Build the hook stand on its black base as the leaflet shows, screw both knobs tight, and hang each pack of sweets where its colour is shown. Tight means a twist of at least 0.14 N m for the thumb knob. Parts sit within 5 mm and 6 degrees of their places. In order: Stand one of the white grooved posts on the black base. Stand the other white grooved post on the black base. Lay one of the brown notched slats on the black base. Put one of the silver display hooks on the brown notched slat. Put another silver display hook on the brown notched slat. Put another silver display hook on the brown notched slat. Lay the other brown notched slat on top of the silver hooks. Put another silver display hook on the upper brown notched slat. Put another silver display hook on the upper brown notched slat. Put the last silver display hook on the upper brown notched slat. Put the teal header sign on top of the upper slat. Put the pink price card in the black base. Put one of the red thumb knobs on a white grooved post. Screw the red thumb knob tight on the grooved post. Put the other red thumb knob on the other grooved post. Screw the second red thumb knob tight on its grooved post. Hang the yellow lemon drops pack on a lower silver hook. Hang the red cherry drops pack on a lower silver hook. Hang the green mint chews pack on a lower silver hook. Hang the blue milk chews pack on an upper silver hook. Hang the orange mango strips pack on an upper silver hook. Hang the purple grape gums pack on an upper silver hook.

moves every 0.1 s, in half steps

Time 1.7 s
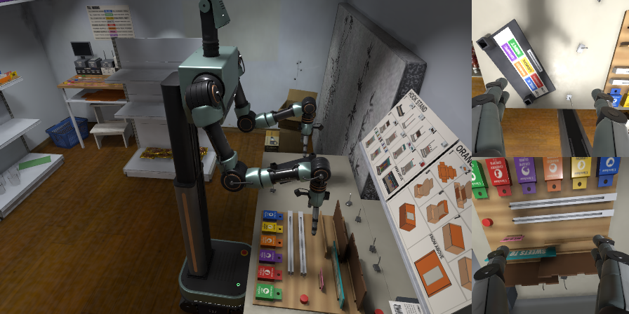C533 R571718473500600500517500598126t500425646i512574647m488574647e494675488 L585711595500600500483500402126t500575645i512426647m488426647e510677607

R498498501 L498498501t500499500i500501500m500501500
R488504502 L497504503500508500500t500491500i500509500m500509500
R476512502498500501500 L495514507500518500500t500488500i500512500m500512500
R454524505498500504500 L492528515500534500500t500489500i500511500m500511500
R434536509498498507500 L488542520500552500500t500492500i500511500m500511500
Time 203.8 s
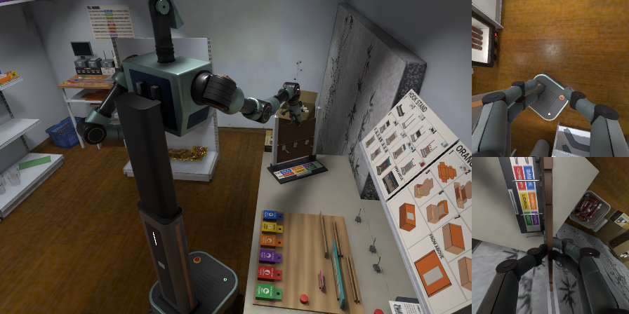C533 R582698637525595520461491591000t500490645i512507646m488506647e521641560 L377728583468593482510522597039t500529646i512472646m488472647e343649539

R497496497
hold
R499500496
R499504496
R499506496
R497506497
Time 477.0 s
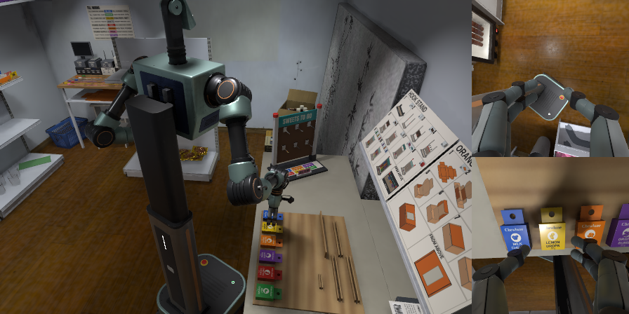C533 R534748505491600501486500401064t500459646i512540647m488540647e504656443 L389727575468593483510521597039t500529646i512472646m488472647e355649533

B493494500
hold
hold
hold
hold
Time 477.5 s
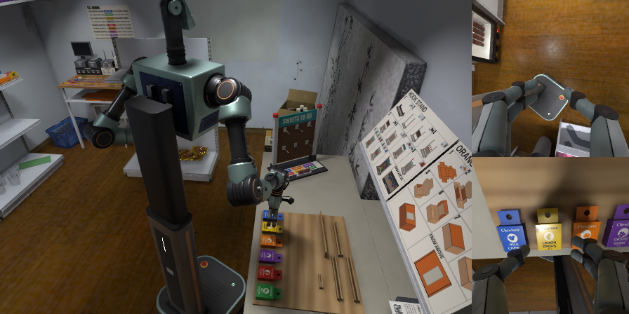C533 R534748504492600501486500401064t500459646i512540647m488540647e504656441 L389728575468593482510522597039t500529646i512472646m488472647e355649530

hold
hold
hold
hold
hold
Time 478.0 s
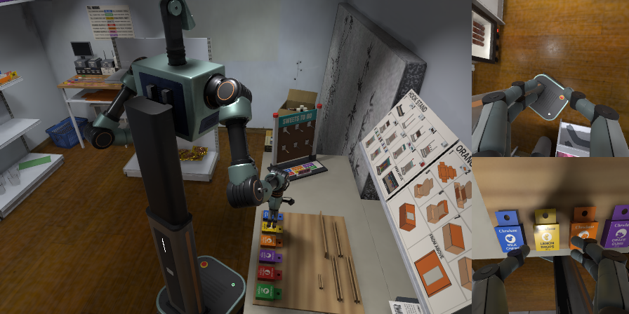C533 R534748503492600501486500401064t500459646i512540647m488540647e504656440 L389727573468593482510522597039t500529646i512472646m488472647e355649530

R497512505
R495526507
R495538507
R496544508
R494544508
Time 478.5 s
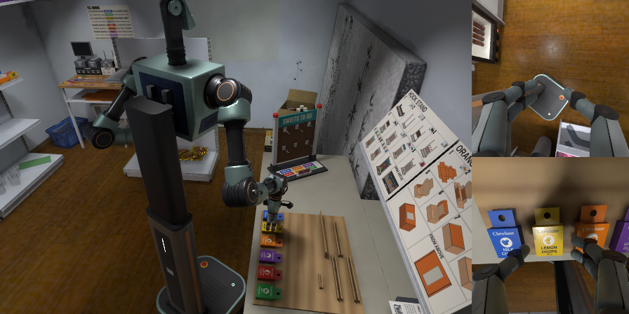C533 R533756505491600501486500401064t500459646i512540647m488540647e499661446 L389727574468593482510522597039t500529646i512472646m488472647e355649530

R495540507
R497534503
R498528501
R497514500
hold
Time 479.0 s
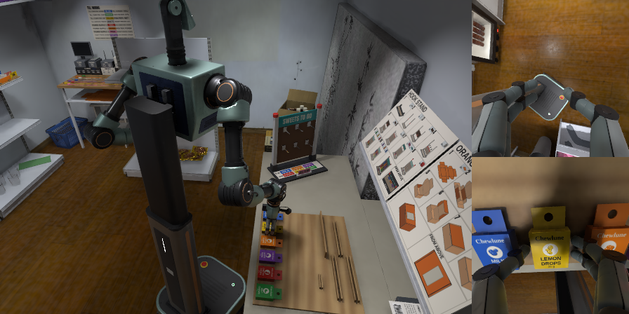C533 R532764505491600501486500401064t500459646i512540647m488540647e496665451 L389727574468593482510522597039t500529646i512472646m488472647e355649530

R500500500
hold
Rt500504500i500496500m500496500
Rt500505500i500495500m500495500
Rt500505500m500495500
Rt500505500i500495500m500495500
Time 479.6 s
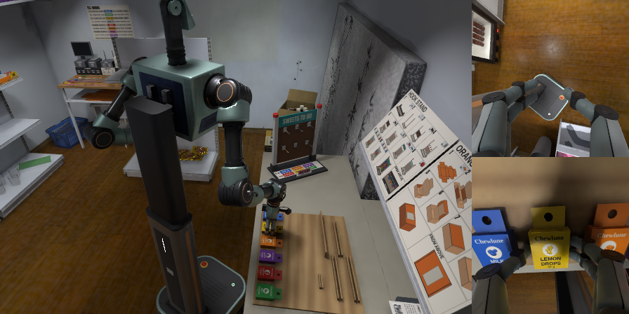C533 R532764505492600501486499401055t500464646i512537647m488535647e496665451 L389728574468593482510522597039t500529646i512472646m488472647e355649530

Rt500505500i500495500m500495500
Rt500500499i500495500m500499500
Rt500501500i500499500
Rt500508499i500495499m500494499
R501496502t500515497i500491498m500490498
R501484502t500518495i500487497m500486497
R500468500t500517496
R500450500t500517496i500486497m500485497
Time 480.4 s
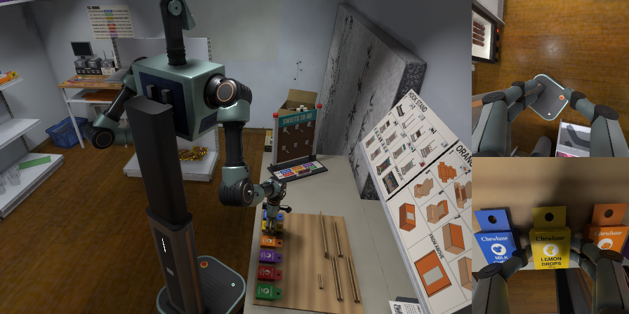C533 R532761505492600501486500401050t500467645i512534646m488534646e497663449 L389728574468593482510522597039t500529646i512472646m488472647e355649530

R500440500
R500444500
R498460501
R498478501
hold
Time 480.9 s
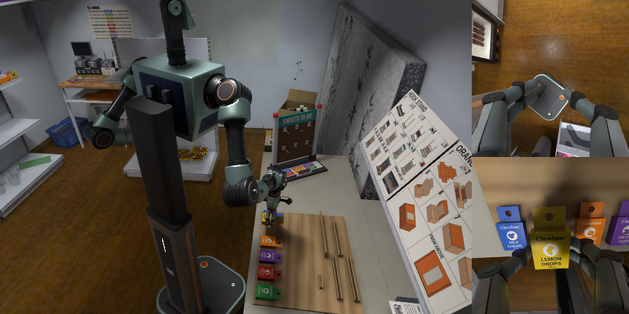C533 R532749505492600501486500401050t500467645i512534646m488534646e500658443 L389727574468593482510522597039t500529646i512472646m488472647e355649530

hold
hold
R504498515505492503500
R509498532512484505500
R515494555519474507500
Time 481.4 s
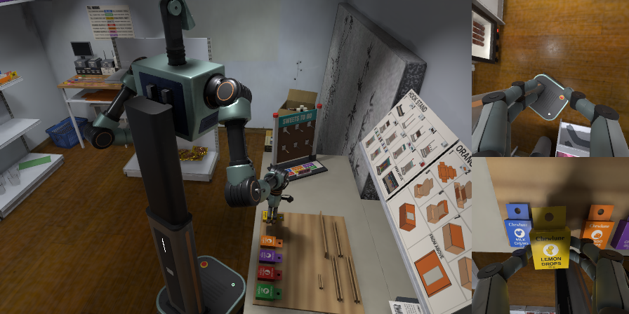C533 R533749510489599506494505400050t500467645i512534646m488534646e502659444 L389727574468593482510522597039t500529646i512472646m488472647e355649530

R519488575526464509500
R525480592535456507500
R530474600539452506500
R532466603542452504500
R533458598544454499500
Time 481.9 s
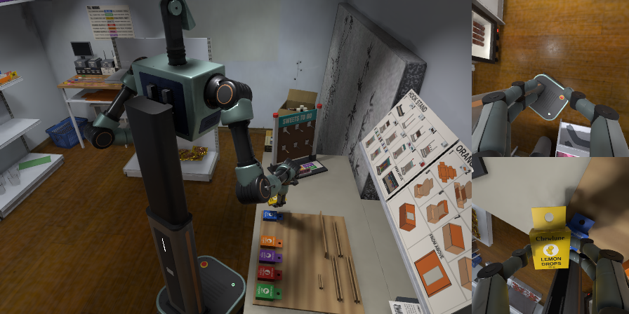C533 R540742535476592531532538413050t500467645i512534646m488534646e511665453 L389727574468593482510522597039t500529646i512472646m488472647e355649530

R534452597546456495500
R535448591546458493500
R535442588546462490500
R537436587547464487500
R537432584547466484500
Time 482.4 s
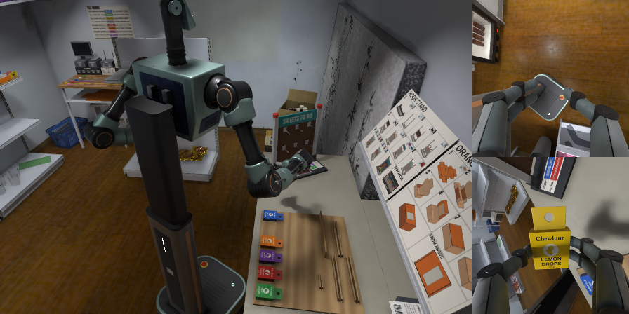C533 R550727560468576556562562452050t500467645i512534646m488534646e521667464 L389727574468593482510522597039t500529646i512472646m488472647e355649530

R537430578547468481500
R538426573546472480500
R538422570546474480500
R540418566547476478500
R538418560546478477500
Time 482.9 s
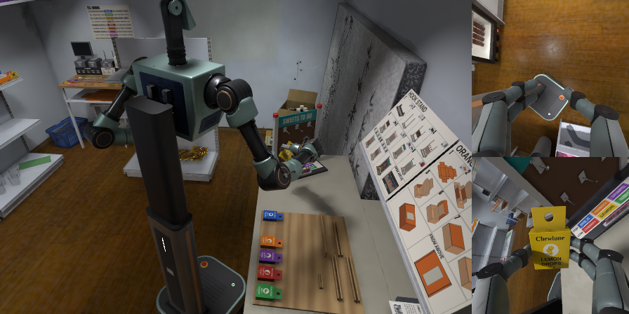C533 R561706579464554576581559497050t500467645i512534646m488534646e530667474 L389728574468593482510522597039t500529646i512472646m488472647e355649530

R538412557546480474500
R538408554548484473500
R540406550546486471500
R539406546546488471500
R538402541546490471500
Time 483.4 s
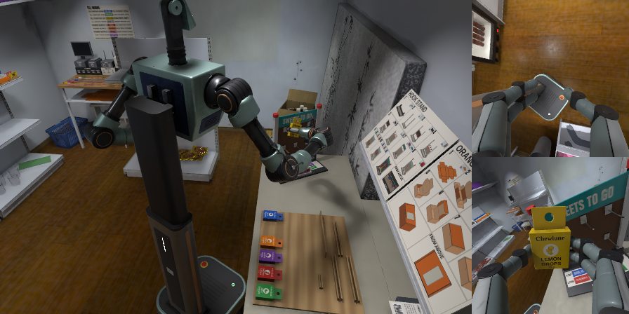C533 R571682593463529588591531528050t500467645i512534646m488534646e538665482 L389728574468593482510522597039t500529646i512472646m488472647e355649530

R538404536544494471500
R535410528541496474500
R528422521533498477500
R520442514525498484500
R512460508517500489500
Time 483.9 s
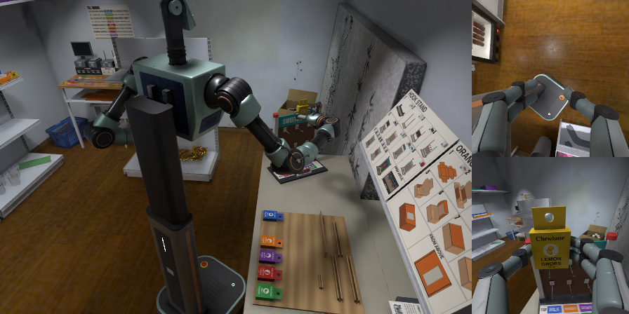C533 R579662599463509593593502537050t500467645i512534646m488534646e545661489 L390728574468593482510522597039t500529646i512472646m488472647e355649530

R504480505509500495500
hold
hold
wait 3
R496496498
R495496497
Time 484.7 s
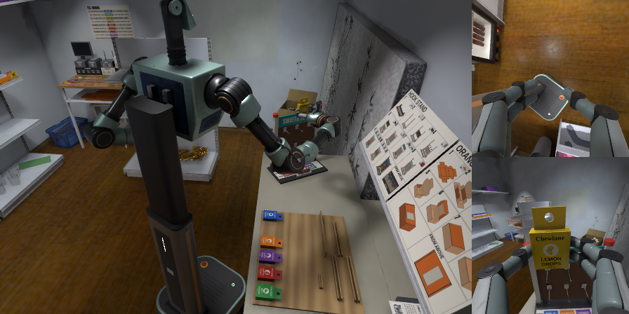C533 R580660600464508593593500537050t500467645i512534646m488534646e545661489 L390727574468593482510522597039t500529646i512472646m488472647e355649530

hold
hold
hold
R499500498 L499502498
R499506498e500508500 L499506498e500508500
R497514500e500516500 L497514500e498516501
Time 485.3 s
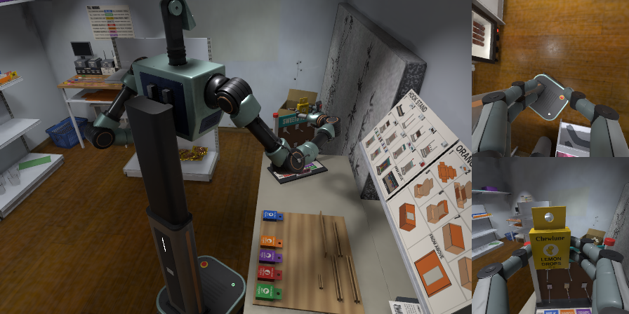C533 R580661599464508593593500537050t500467645i512534646m488534646e545662489 L390728574468593482510522597039t500529646i512472646m488472647e355650530

R497522500e500526500 L497522500e498524501
R497528500e500532500 L499532498e500532500
R499538498e500540500 L499540498e502540499
R499544498e498544501 L499546498e503544500
R499550498e497546503 L497552500e504546499
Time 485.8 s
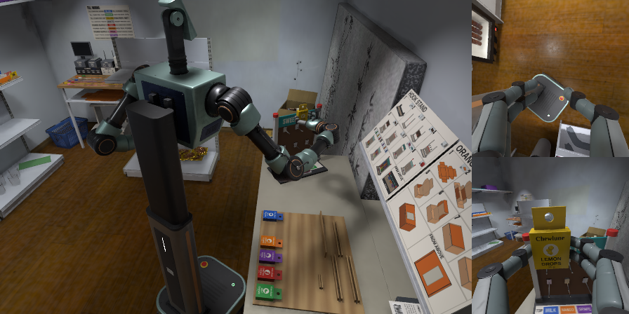C533 R580670599464508593593500537050t500467645i512534646m488534646e545671489 L389738574468593482510522597039t500529646i512472646m488472647e355659530

R497548500e498546501 L497550500e503546500
R497544500e498544501 L500546500e502544499
R497540500e500542500 L500542500e500542500
R499540498e500542500 L499542498e500542500
R499540498e500542500 L497540500e500542500
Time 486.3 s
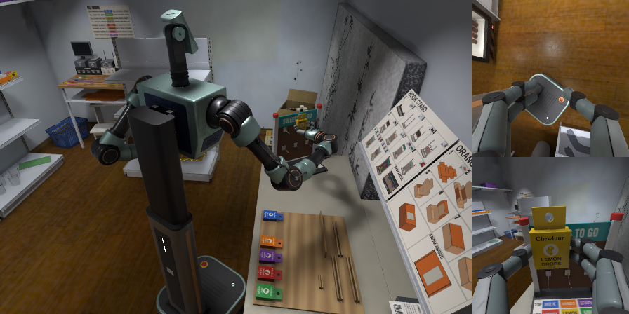C533 R580683600464508593593500537050t500467645i512534646m488534646e544682490 L390750574468593482510522597039t500529646i512472646m488472647e356671530

R497538500e500542500 L497540500e500542500
R497536500e499542498 L499538498e498540501
R497538500e499542498 L499540498e500542500
R499540498e500542497 L499540498e500542500
R499542498e500542500 L499542498e500542500
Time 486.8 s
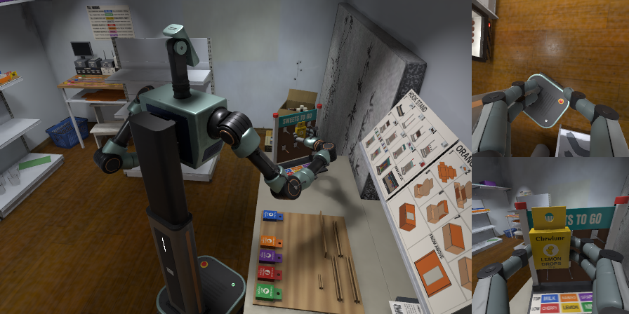C533 R580694600464508593593500537050t500467645i512534646m488534646e545694489 L390761574468593482510522597039t500529646i512472646m488472647e356682530

R499540498e500542500 L499540498e500542500
R497542500e500544500 L497544500e500544500
R497538500e499542498 L498542501e498542501
R497536500e500542497 L497540500e498542501
R499538498e502542499 L499540498e500542500
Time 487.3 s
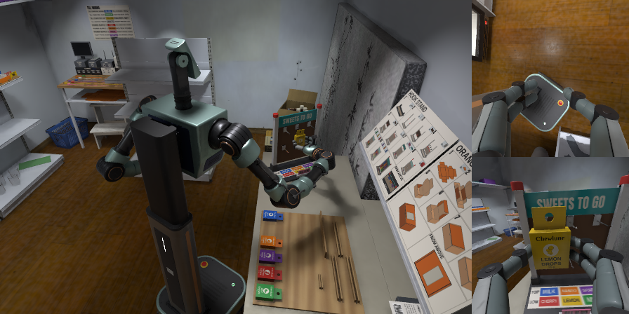C533 R580705600464508593593500537050t500467645i512534646m488534646e544705489 L389773574468593482510522597039t500529646i512472646m488472647e355693530

R499542498e500544500 L499544498e502544499
R499544498e500544500 L500544500e500544500
R497542500e499544498 L500542500e500544500
R497538500e499542498 L497540500e500542500
R497540500e500542500 L497544500e500542500
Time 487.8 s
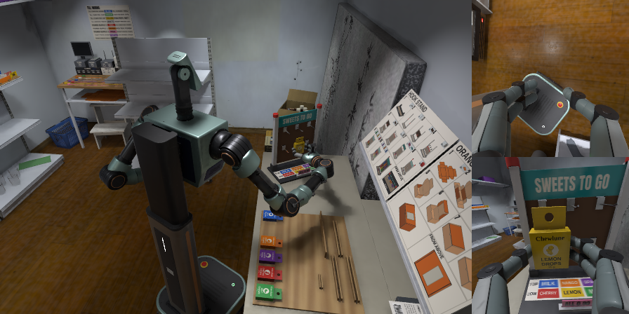C533 R580717600464508593593500537050t500467645i512534646m488534646e544717489 L390784574468593482510522597039t500529646i512472646m488472647e356705530

R499540498e500542500 L499542498e500542500
R499542498e500542500 L499542498e500542500
R499538498e500542500 L499540498e500542500
R497538500e500542500 L499540498e500542500
R497538500e500542500 L500540500e500542500
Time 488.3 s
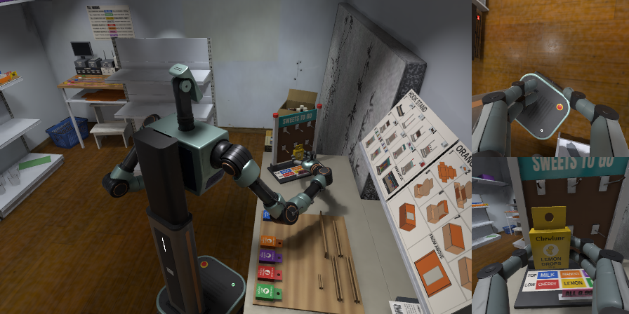C533 R580728600464508593593500537050t500467645i512534646m488534646e545728489 L389795574468593482510522597039t500529646i512472646m488472647e356716530

R499536498e502540499 L498536501e498540501
R499528498e503538497 L498530501e496538501
R499520498e503532497 L499522498e496530501
R499510498e502518499 L499512498e497516500
hold
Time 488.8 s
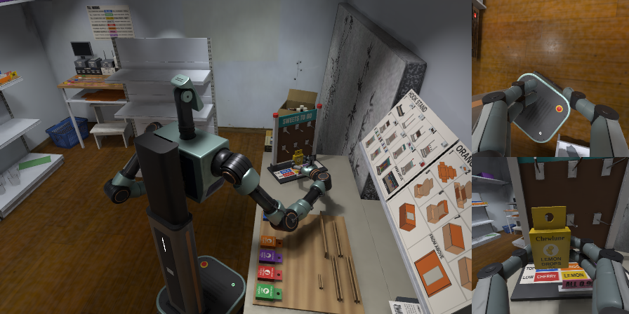C533 R580735599464508593593500537050t500467645i512534646m488534646e545736489 L390802574468593482510522597039t500529646i512472646m488472647e355724530

R497500500
hold
hold
R500500500
R508504504502502499500
R516510510
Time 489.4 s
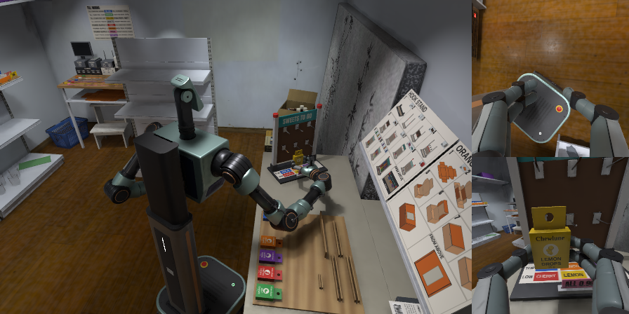C533 R580736600464508593593500536050t500467645i512534646m488534646e545736490 L389803574468593482510522597039t500529646i512472646m488472647e355724530

R528520521500502497500
R536530530499502498500
R538538539
R532540544
R518532540
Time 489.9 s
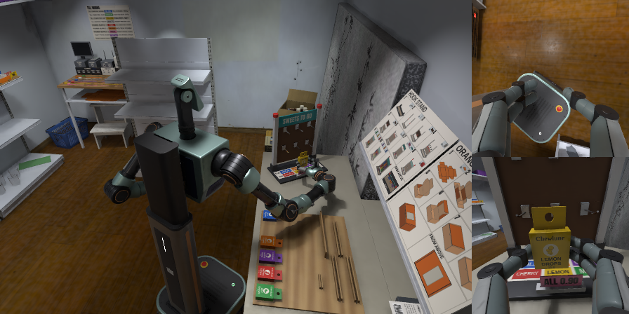C533 R589744608465508593594499535050t500467645i512534646m488534646e547734505 L390803574468593482510522597039t500529646i512472646m488472647e355724530

R507522530500500500500
R501512517
R498504507
R498500501499500498500 L499500498
hold
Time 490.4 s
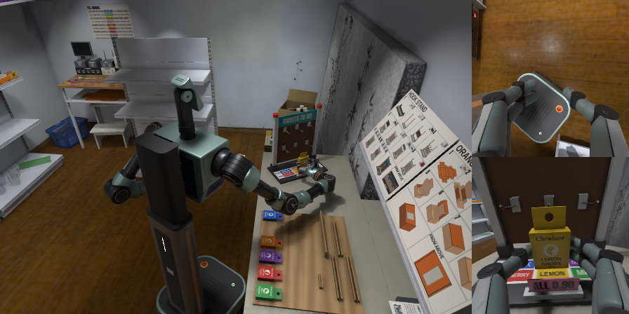C533 R590748613465508593593499536050t500467645i512534646m488534646e548732511 L390803574468593482510522597039t500529646i512472646m488472647e355724530

hold
hold
R494490508
R490480519497500500500
R488478523
R488484523499502498500
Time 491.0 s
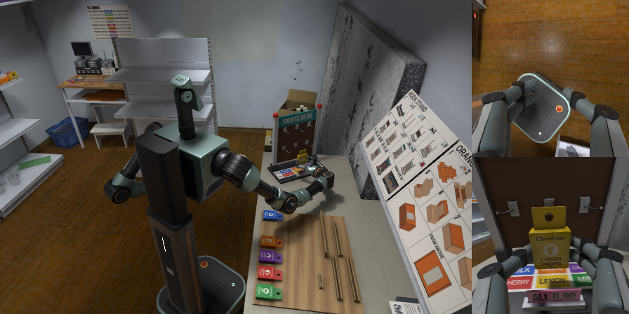C533 R589745616464509593593499536050t500467645i512534646m488534646e548732513 L389803574468593482510522597039t500529646i512472646m488472647e355724530

R488490520500502500500
R490494516
R492498515
R491502518
R490502522
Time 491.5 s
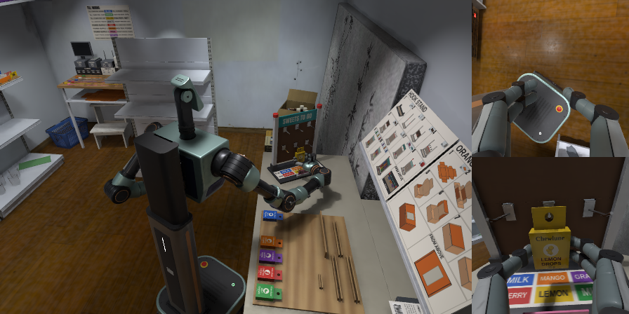C533 R587745621465509593594499535050t500467645i512534646m488534646e546732516 L390803574468593482510522597039t500529646i512472646m488472647e355724530

R488500526
R488500523
R490502519
R495502510
hold
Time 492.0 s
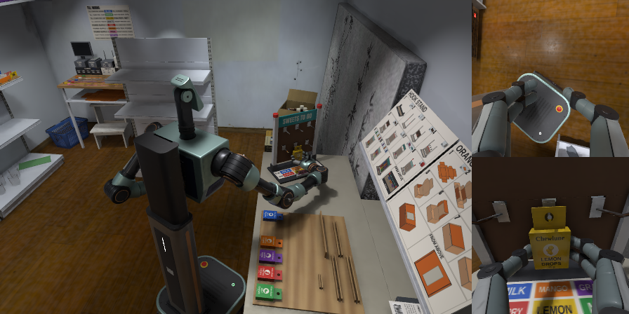C533 R585746627465509593594499535050t500467645i512534646m488534646e545731521 L389803574468593482510522597039t500529646i512472646m488472647e355724530

hold
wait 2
Rt500512498i500490499m500489498
Rt500504500i500497500m500496500
Rt500499500i500501500m500501500
Rt500498500i500502500m500502500
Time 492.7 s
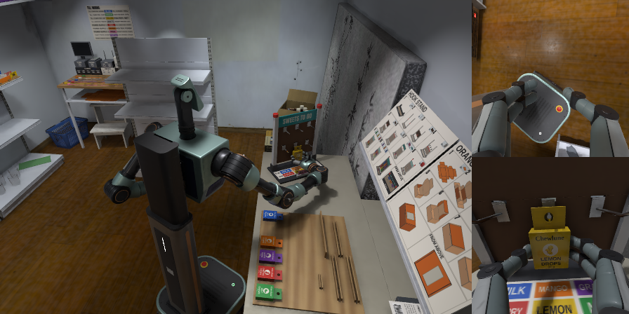C533 R585746627465509593594499535052t500465646i512535647m488535647e545731521 L389803574468593482510522597039t500529646i512472646m488472647e355724530

Rt500497500i500503500m500503500
Rt500497500i500504500m500504500
Rt500496500i500504500m500504500
Ri500502500m500502500
Rm500501500
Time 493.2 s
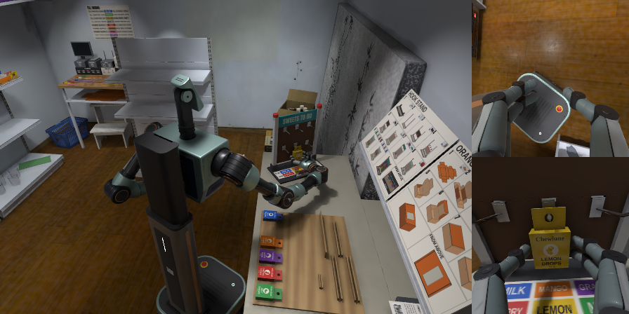C533 R585746627465509593594499535062t500460646i512539647m488539647e545731521 L389803574468593482510522597039t500529646i512472646m488472647e355724530

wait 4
R499496498
R499496496
R503496485
R510494468
R517492452
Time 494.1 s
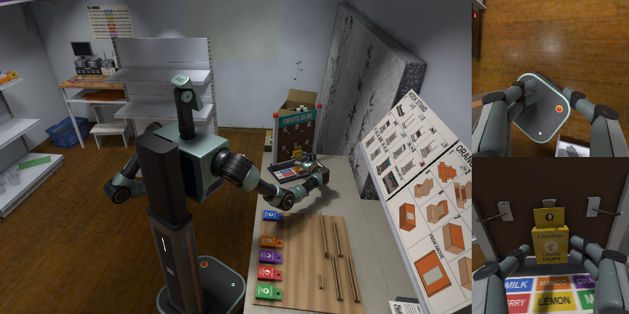C533 R586745623465509593594499535062t500460646i512539647m488539647e546732518 L389803574468593482510522597039t500529646i512472646m488472647e355724530

R520492444
R519494448
R512494461
R504496481
R500496494
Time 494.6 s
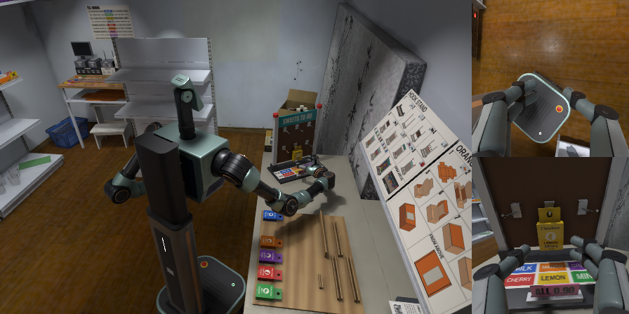C533 R590744613465509593594499535062t500460645i512539647m488539647e548733509 L390803574468593482510522597039t500529646i512472646m488472647e355724530

hold
hold
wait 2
R504496483490498501500t500499500i500501500m500501500
R512496464479496500500
R521496441462496498500
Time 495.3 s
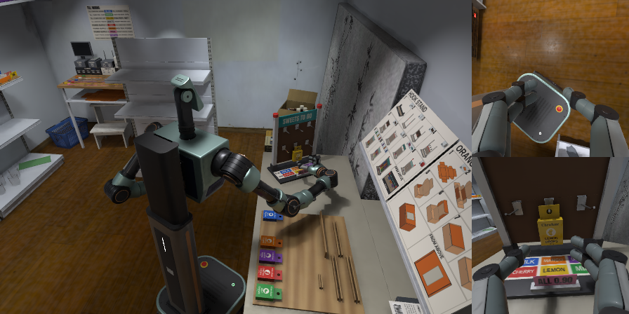C533 R592744608464519591593503536063t500459645i512540647m488540647e550732507 L390803574468593482510522597039t500529646i512472646m488472647e355724530

R528498421448498500500
R532500405434506503500
R533504396430518504500
R533504391429528503500
R532502392433536501500
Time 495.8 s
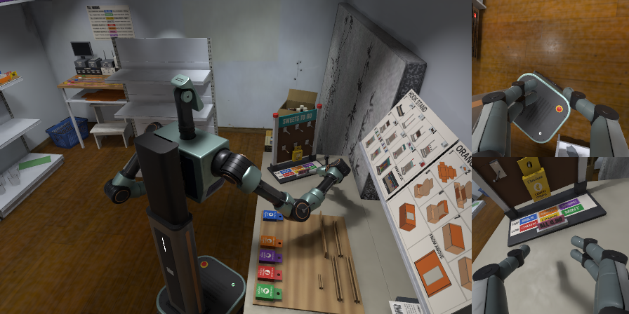C533 R601746581474568569596523514064t500459645i512540647m488540647e557725492 L390803574468593482510522597039t500529646i512472646m488472647e355724530

R527502396438544500500
R526500397441548498500
R525496406448546494500
R524494417458542494500
R518494440471530493500
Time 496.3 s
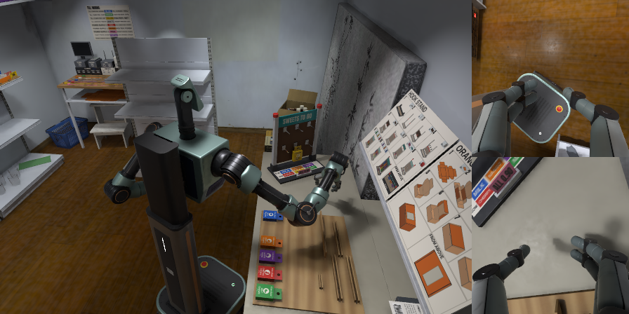C533 R609747556499593537593515465064t500459645i512540647m488540647e560719478 L390803574468593482510522597039t500529646i512472646m488472647e355724530

R512496461482518497500
R506496482490510498500
hold
R497498500
hold
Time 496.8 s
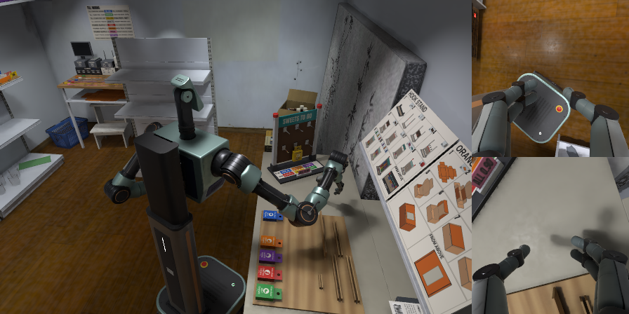C533 R610747552502595531590511459064t500459645i512540647m488540647e561717477 L390803574468593482510522597039t500529646i512472646m488472647e355724530

hold
R498488501e500492500 L497492500e498492501
R498474501e500476500 L497476500e498476501
R497458500e500460500 L497460500e500462500
R497448500e502454499 L500450500e498454501
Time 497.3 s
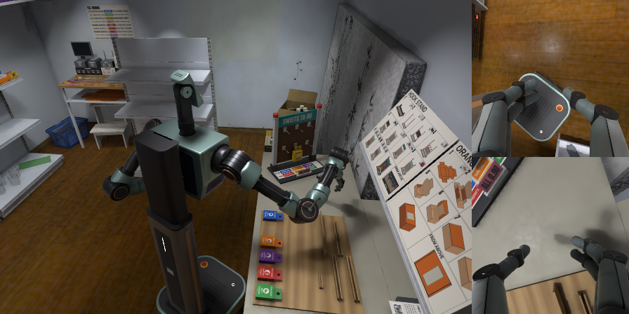C533 R610740552502595531590511459064t500459645i512540647m488540647e561713477 L389796574468593482510522597039t500529646i512472646m488472647e355720530

R497442500e503452500 L500444500e496452501
R497448500e502454499 L497450500e496454501
R497452500e502454499 L497454500e498456501
R497456500e499456498 L499458498e502458499
R497456500e500456500 L500456500e502458499
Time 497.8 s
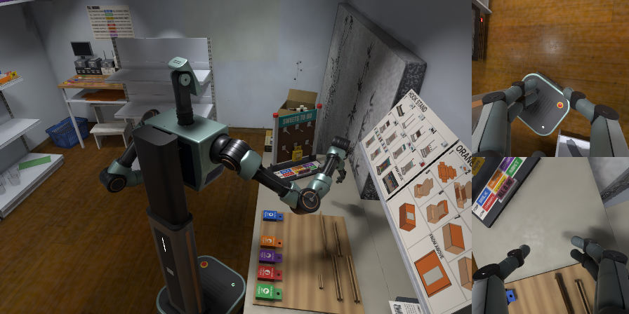C533 R610727552502595531590511459064t500459645i512540647m488540647e561701477 L390784574468593482510522597039t500529646i512472646m488472647e354708530

R499458498e499458498 L497458500e500458500
R499464498e499460498 L497466500e503460500
R497476500e496470498 L497480500e506470498
hold
L500498500
